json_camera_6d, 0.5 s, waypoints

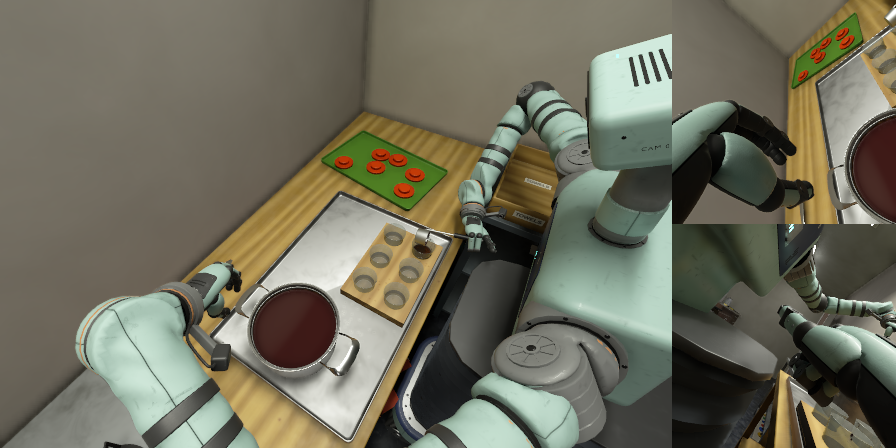R 357 92 832, -6 100 8, -40 5 -91, 0, tips 54 80 67, 19 38 47, 4 38 45. L -171 119 513, 1 51 86, -17 85 -50, 27, tips 12 -19 105, 17 -58 105, 4 -59 105. Base. Camera 772, -2 -65 -76
{"right": {"position": [0.357, 0.092, 0.832], "rotation": [0.913, 0.084, -0.400, -0.405, 0.046, -0.913], "gripper": 0.000, "thumb": [0.054, 0.080, 0.067], "index": [0.019, 0.038, 0.047], "middle": [0.004, 0.038, 0.045]}, "left": {"position": [-0.171, 0.119, 0.513], "rotation": [0.985, 0.147, -0.093, -0.174, 0.849, -0.498], "gripper": 0.027, "thumb": [0.012, -0.019, 0.105], "index": [0.017, -0.058, 0.105], "middle": [0.004, -0.059, 0.105]}, "base": [0.000, 0.000, 0.000]}

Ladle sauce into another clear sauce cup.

{"right": {"position": [0.355, 0.069, 0.804], "rotation": [0.859, -0.046, -0.509, -0.509, 0.015, -0.861], "gripper": 0.000, "thumb": [0.054, 0.080, 0.067], "index": [0.019, 0.040, 0.047], "middle": [0.004, 0.039, 0.044]}, "left": {"position": [-0.171, 0.120, 0.513], "rotation": [0.985, 0.147, -0.093, -0.174, 0.849, -0.498], "gripper": 0.026, "thumb": [0.012, -0.020, 0.105], "index": [0.017, -0.058, 0.105], "middle": [0.004, -0.059, 0.105]}, "base": [0.000, 0.000, 0.000]}
